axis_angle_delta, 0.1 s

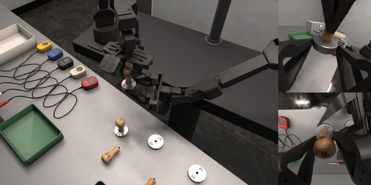R 372 -116 218, 2 -1 -100, -6 100 -1, 37. L 373 -112 172, 35 -94 -2, -94 -35 0, 48. Camera 796 194 756, -54 -35 -76, -53 85 -1

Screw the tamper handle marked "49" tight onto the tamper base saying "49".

right rotation: -0.01 0.01 1.00 25.5
left position: 0.0 0.0 0.0; gripper: 3.8
